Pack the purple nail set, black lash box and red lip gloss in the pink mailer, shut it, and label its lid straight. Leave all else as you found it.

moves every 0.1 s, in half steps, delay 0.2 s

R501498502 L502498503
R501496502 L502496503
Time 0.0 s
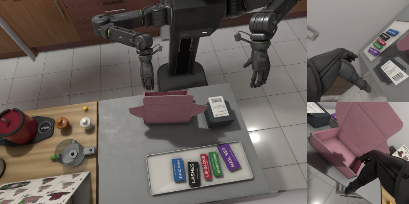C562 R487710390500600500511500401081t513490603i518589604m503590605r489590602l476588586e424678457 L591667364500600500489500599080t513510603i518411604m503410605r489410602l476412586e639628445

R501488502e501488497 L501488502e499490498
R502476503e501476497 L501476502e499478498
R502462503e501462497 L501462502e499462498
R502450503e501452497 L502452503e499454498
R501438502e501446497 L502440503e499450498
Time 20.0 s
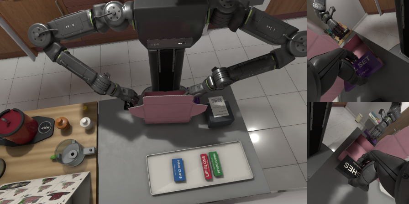C562 R466716366499600500600501503045t513509604i518567605m504567605r489567602l476564592e385644393 L536717368501600501600499503051t513492605i518428606m504428605r489428602l477431592e626647374

R611506490 L447504492i500506500m499504500r501502500
R587504493 L473502496
R562504495 L487500499
R533502499
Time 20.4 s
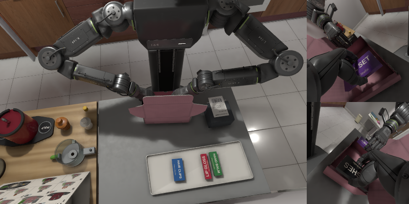C562 R485718365500600500600500503045t513509604i518567605m504567605r489567602l476564592e393654379 L524718366501600501600499503051t513492605i518428606m503428606r490428602l477431592e618652366

Rt499513498i499493499
hold
hold
hold
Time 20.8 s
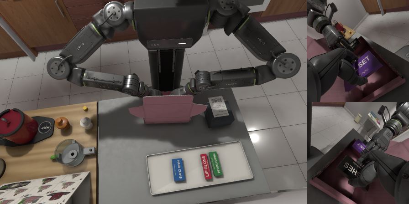C562 R493718364500600500600500503045t513509604i517567605m504567605r489567602l476564592e399659373 L522719365500600500600500503051t513492605i518428606m503428606r490428602l477431592e616653365

hold
L501500502
L503500501
hold
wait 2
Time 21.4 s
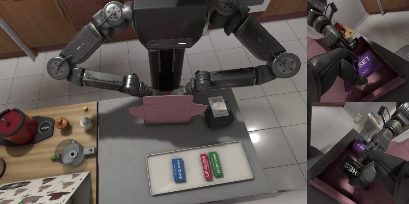C562 R493718364500600500600500503045t513509604i517567605m504567605r489567602l476564592e398659373 L522719365500600500600500503051t513492605i518428606m503428606r490428602l477431592e617653365

R500516500 L502516499500502500500
R501536497500502500500 L503534498500504500500
R501560497 L502558496500504500500
R501576497 L502574499500504500500
R500580500 L500580500
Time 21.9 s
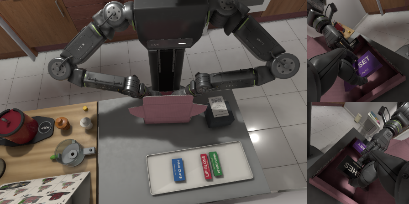C562 R493724364500600500600500502045t513509604i517567605m504567605r489567602l476564592e399661374 L523724364500600501600500502051t513492605i518428606m503428606r490428602l477431592e616655365

R500574500 L501574502
R500558500 L502558503
R501544502 L502542503
R499532503 L499530503
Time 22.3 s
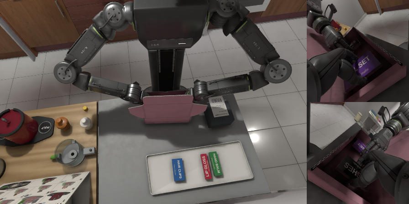C562 R493737363500600501600500502045t513509604i517567605m504567605r489567602l476564592e402667374 L523737364500600501600500500051t513492605i518428606m503428606r490428602l477431592e613662366

R499524503 L499524503
R499514503
L501506502
R501500502 Lm501505499r500502500
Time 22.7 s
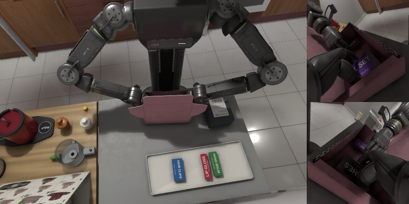C562 R493742364500600500600500502045t513509604i517567605m504567605r489567602l476564592e403669374 L523742364500600501600500501051t513492605i518428606m503428606r490428602l477431592e612664367

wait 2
Rt500507500i500497500m500498500r500499500 Lt500494500i500503500m500502500r500501500
Rt500499500i500499500m500499500r500499500 Lt500499500i499500500m499500500r501500500
Ri500501500m500501500r500501500l500501500 Lt500501500i500499500m499499500r500499500l500499500
Rt500499500i500502500m500502500r500502500l500502500 Lt500501500i500498500m500498500r500498500l500498500
Rt500499500i500503500m500503500r500503500l500503500 Lt500502500i500498500m500497500r500497500l500497500
Rt500498500i500503500m500503500r500503500l500504500 Lt500503500i500497500m500497500r500497500l500497500
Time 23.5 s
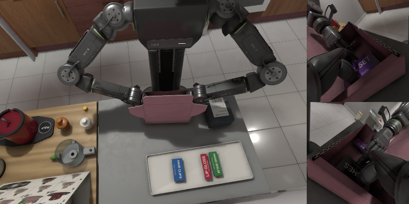C562 R493742364500600500600500502048t513507604i517568605m503568605r489568602l476564592e403669374 L523742364500600501600500501054t513494605i517427606m503427605r490427602l476431592e612664367

Rt500496500i500505500m500505500r500506500l501508500 Lt500505500i500496500m500497500r500496500l500492499
Rt500497500l501507500 Li500498500
Rl501505500 Li500499500
Rl500503499
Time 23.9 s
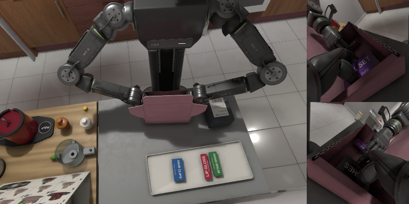C562 R493742364500600500600500502056t513505604i517573605m503573605r489573602l477571592e403669374 L523742364500600501600500501061t513497605i518423606m503423606r490423602l476424591e612664367

Rl500503499
hold
R501488502 L501488502e498490494
R501470502t500501500 L501468502e504480492
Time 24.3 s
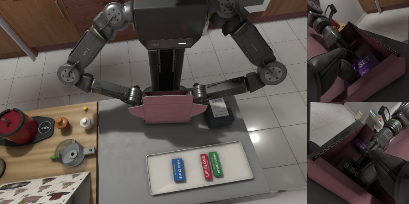C562 R493742364500600500600500502058t513503604i517574605m503574605r489575602l477575592e403669374 L523742364500600501600500501063t513499605i518423606m503423606r490422602l476421590e612664367

R499446503 L499442503e512468492
R501424504 L499418503e517458493
R490408507 L512404507e529446500
R472400509 L534400511r499500500e546432515
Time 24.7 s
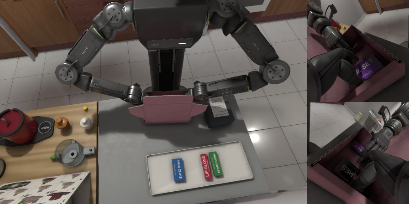C562 R493736363500600500600500502058t513504604i517574605m503574605r489575602l477577591e402667374 L523736364500600500600500501063t513499605i518423606m503423606r490422602l476421590e613661366

R443414512 L566418516
R411444514 L599448518
R387472515 L622476517
R375488514 L630488512500498500500
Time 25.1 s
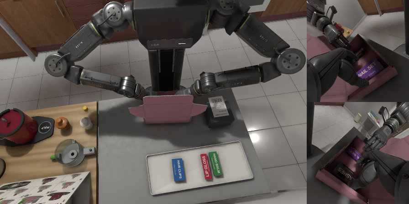C562 R487720365500600500600500502058t513504604i517574605m503574605r489575602l477577591e396658377 L530720366500600500600500501063t513499605i518423606m503423606r489422602l476421590e620651368

R371494509 L630492497e566454627
R371496505 L628496479
R375498500 L621498462
R382498497 L610500448502498499500
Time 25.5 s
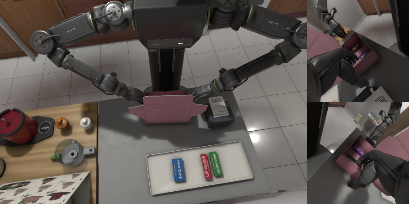C562 R462717367500600500600500502058t513504604i517574605m503574605r489575602l477577591e383640398 L555717366500600500600500501063t513499605i518423606m503423606r489422602l476421590e637638394

R400500495 L590500447
R426500497 L567500456
R455500497 L542500472
R478500500 L520500487
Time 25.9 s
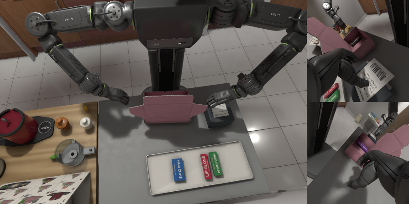C562 R446717366501600500600499502058t513504604i517574605m503574605r489575602l477577591e381634408 L571717359500600501600500502063t513499605i518423606m503423606r489422602l476421590e639636401

hold
hold
hold
B501500500
B508501499
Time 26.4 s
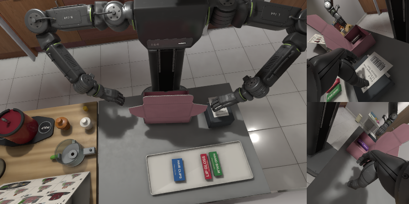C562 R442717366500600500600500502058t513504604i517574605m503574605r489575602l477577591e381632410 L574717356500600501600500502063t513499605i518423606m503423605r489422602l476421590e639636402

B519501498
B526502497
B522501498
L502502496500500500500
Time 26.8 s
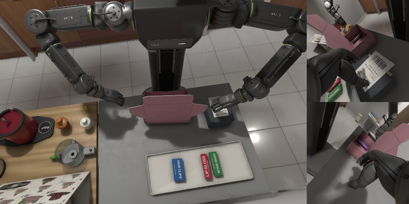C562 R442717364500600500600500502058t513504604i517574605m503574605r489575602l477577591e381632407 L574717354500600500600500502063t513499605i518423606m503423606r489422602l476421590e639636398

hold
hold
hold
hold
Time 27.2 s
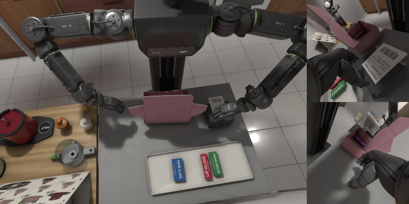C562 R442717357500600500600500502058t513504604i517574605m503574605r489575602l477577591e382632403 L575717346500600500600500502063t513499605i518423606m503423606r489422602l476421590e640636393

hold
L499500496
hold
hold
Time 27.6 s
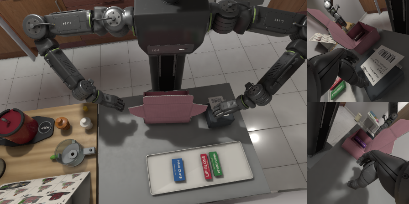C562 R442717357500600500600500502058t513504604i517574605m503574605r489575602l477577591e382632402 L575717347500600500600500502063t513499605i518423606m503423605r489422602l476421590e639636393

hold
hold
hold
L497504478t500496500i500503500m500504500r500504500l501508501
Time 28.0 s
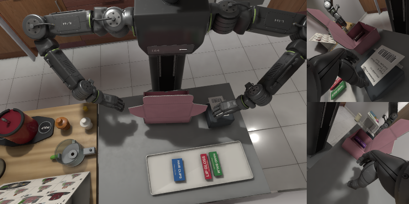C562 R442717357500600500600500502058t513504604i517574605m503574605r489575602l477577591e382632402 L575717347500600500600500502063t513499605i518423606m503423606r489422602l476421590e639636392

L495506453500498500500t500491500i500508500m500509500r500509500l501509501
L484512419500496500500t499488500i500511500m500512500r500512500l500508501
L475516394t499489500i500511500m500510500r500511500l500506500
L462518381500496500500t500497500i500504500r500505500l500505500
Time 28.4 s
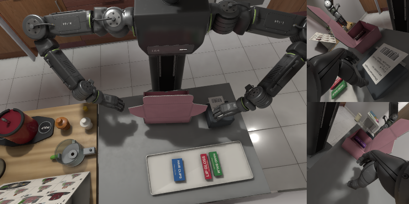C562 R442717357500600500600500502058t513504604i517574605m503574605r489575602l477577591e382632402 L574718342500600501600500502052t513493605i518428606m503429606r489428602l477429591e638637386

L451518379497494499500t500497500i500504500r500503500l500503500e444516388
L443516379497494499500t500499500m500501500
L443516379497494499500t500494499i500505499m500503499
L443514379t500499500i500501500m500501500
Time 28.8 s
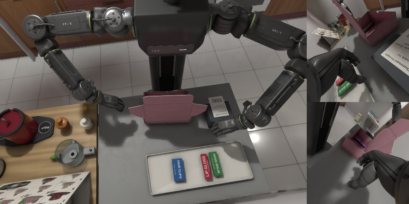C562 R442717357500600500600500502058t513504604i517574605m503574605r489575602l477577591e382632402 L567722321500600501600500505038t513487605i518436606m503436606r489436602l477435592e629640366

L444518384497494499500
L448526393t500501500i500498500m500499500e411534425
L456534409497496499500e413538438
L472540440e432536459
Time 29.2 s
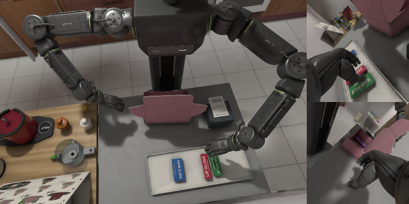C562 R442717357500600500600500502058t513504604i517574605m503574605r489575602l477577591e382632403 L559724302500600501600500507034t512484604i518438605m503438605r489436602l477434592e618645354

L486540471
L497528492497498499500
hold
hold
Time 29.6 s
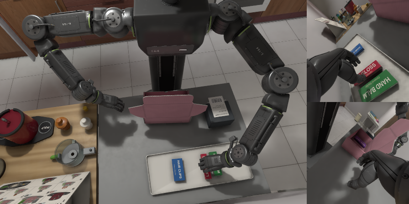C562 R442718357500600500600500502058t513504604i517574605m503574605r489575602l477577591e382632402 L552732289500600501600499509035t512484604i518437605m503437605r489436602l477434592e605652345

hold
L501514502
L503528501
L501540502
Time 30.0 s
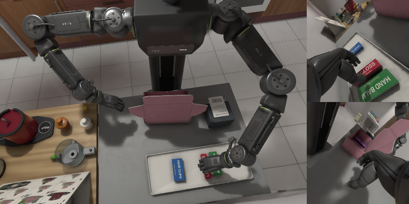C562 R442717357500600500600500502058t513504604i517574605m503574605r489575602l477577591e382632402 L553733289501600500600499510035t512484604i518437605m503437605r489436602l477434592e605652346

L500542500
L498538501
L494526502
L496514501
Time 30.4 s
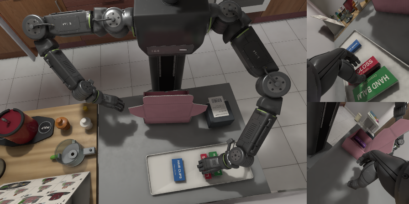C562 R442717357500600500600500502058t513504604i517574605m503574605r489575602l477577591e382632402 L553739289501600500600499510035t512484604i518437605m503437605r489436602l477434592e603657345

L498506501500498500500
hold
hold
hold
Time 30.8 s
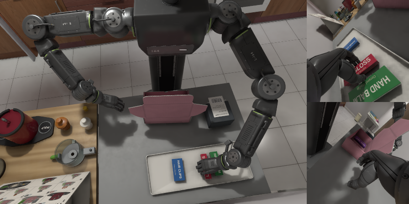C562 R442717357500600500600500502058t513504604i517574605m503574605r489575602l477577591e382632402 L552742288501600500600499510035t512484604i518437605m503437605r489436602l477434592e600659345

Lt500495500i500505500m500505500r500505500l500505500
hold
Lm500505500r500506500l500505500
Lt500496500i500505500m500505500r500506500l500505500
Lt500501500m501500500r500506500l500505500
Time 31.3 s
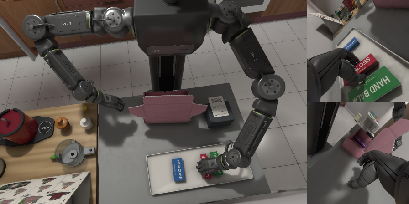C562 R442717357500600500600500502058t513504604i517574605m503574605r489575602l477577591e382632402 L552743288501600500599499510027t513481604i518441605m503441605r489441602l477439592e600659345

Li500502500m500499500r500503500l500505500
Lt500495499m500501500
Lt500488498i500502499m500503499r500501499l500502500
Lt501485497i500504499m500504499r501502499
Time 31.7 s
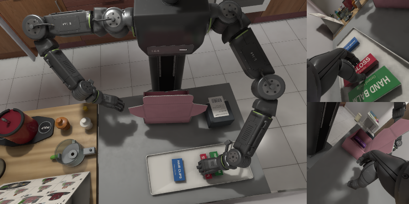C562 R442717357500600500600500502058t513504604i517574605m503574605r489575602l477577591e382632402 L552742288501600500599499510027t513483605i518443605m503442605r489445603l477445592e600659345

Lt500487497i500505498
L499498503i500507498m500504499l500501500
hold
Lr500502499
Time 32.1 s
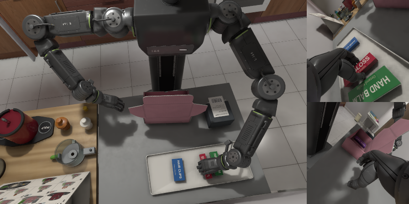C562 R442717357500600500600500502058t513504604i517574605m503574605r489575602l477577591e382632402 L552742289501600500599499510023t514479604i518443605m503443605r490445602l476446592e600659345

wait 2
L502476503
L507454503e521466498
L522432507498502501500e538452503
L541424511500504500500
